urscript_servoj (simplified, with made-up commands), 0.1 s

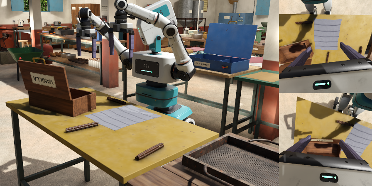R joints -18 140 46 83 137 -107 25, 392 -301 1104, 0 0 -100, -8 100 0, 128. L joints 151 -1 -134 46 -21 111 -141, 442 77 1155, -2 0 -100, -9 100 0, 128. Torso joints 203. Base. Camera 1539 1243 1379, -70 -66 -27, -69 73 2
right: servoj([-0.3167, 2.4479, 0.7957, 1.4547, 2.3933, -1.8744, 0.4329])
right: rq_move(0)
left: servoj([2.6280, -0.0102, -2.3458, 0.8046, -0.3663, 1.9427, -2.4583])
left: rq_move(0)
set_torso([0.203])
set_base([0.000, 0.000, 0.0000])

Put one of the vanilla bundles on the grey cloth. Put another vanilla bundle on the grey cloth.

right: servoj([-0.2501, 2.2842, 0.7851, 1.6863, 2.3363, -1.8407, 0.3709])
right: rq_move(80)
left: servoj([2.5456, 0.0030, -2.2676, 0.7549, -0.4411, 1.9654, -2.2869])
left: rq_move(80)
